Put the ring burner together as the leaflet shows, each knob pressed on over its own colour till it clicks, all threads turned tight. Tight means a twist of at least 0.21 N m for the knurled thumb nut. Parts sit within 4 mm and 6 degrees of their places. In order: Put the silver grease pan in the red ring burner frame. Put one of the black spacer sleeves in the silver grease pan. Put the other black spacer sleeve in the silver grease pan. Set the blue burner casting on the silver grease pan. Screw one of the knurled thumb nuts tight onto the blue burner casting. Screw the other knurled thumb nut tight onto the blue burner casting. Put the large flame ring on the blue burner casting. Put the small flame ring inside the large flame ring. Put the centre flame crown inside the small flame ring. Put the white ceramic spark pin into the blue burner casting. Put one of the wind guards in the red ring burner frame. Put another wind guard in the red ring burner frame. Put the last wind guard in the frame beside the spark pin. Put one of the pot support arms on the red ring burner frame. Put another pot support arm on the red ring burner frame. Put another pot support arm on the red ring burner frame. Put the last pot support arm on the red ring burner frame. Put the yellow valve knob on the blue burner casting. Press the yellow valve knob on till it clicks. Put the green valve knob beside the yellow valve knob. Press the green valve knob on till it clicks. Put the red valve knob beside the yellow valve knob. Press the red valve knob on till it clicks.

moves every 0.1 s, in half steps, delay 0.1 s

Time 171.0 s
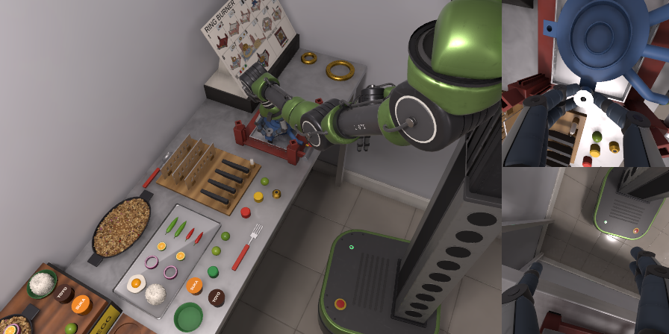C554 R577790490499600500506501400126t500426645i512573647m488573646e656702453 L498773481487599510583516446017t500517645i512484646m488483646e536692415

L496496495498652501500
L496496495498652501500
L497496497496652502500
L495496498497654503500
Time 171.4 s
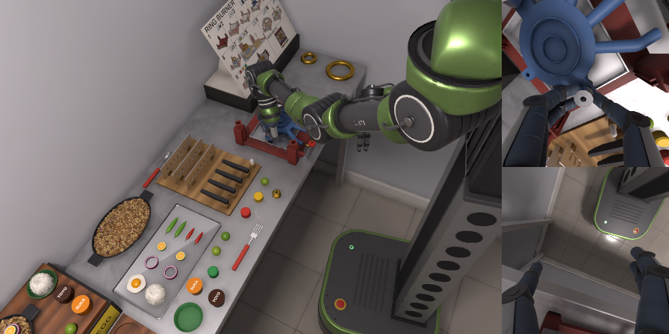C554 R576790490499600500506501400126t500426645i512573647m488573646e656702453 L498773481497599516526516405017t500517645i512484646m488483646e537691417

L496496500499654503500
L496496500499654503500
L498496501499654503500
L499496503500654504500
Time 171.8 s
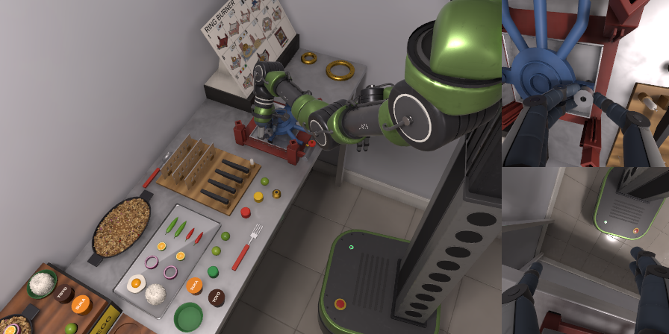C554 R576790490499600500506501400126t500426645i512573647m488573646e656702453 L497773481511599512439517422017t500517645i512484646m488483646e542696414

L499496503500654504500
L501496502502654504500
L502496504502654504500
L503498503502652504500
